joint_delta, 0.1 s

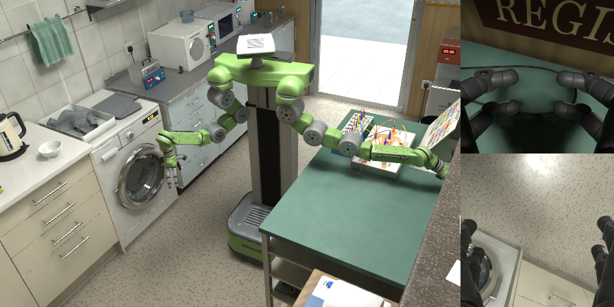R joints 26 -35 92 58 113 157 58, 396 -342 751, -2 3 -100, 87 48 0, 126, tips 18 -74 147, 18 74 147, -18 74 147, -18 -74 147. L joints 93 50 18 29 -4 -45 120, 2 1016 854, -21 84 -50, 97 24 0, 36, tips 18 26 130, 18 -26 130, -18 -26 130, -18 26 130. Torso joints 524. Base. Camera 1706 896 2111, -68 -45 -57, -49 86 -9

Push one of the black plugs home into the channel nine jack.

Rt500500500i500500500m500500500r500500500 L509540452472489557479496t500498499i500503500m500503499r500497499 B500500500
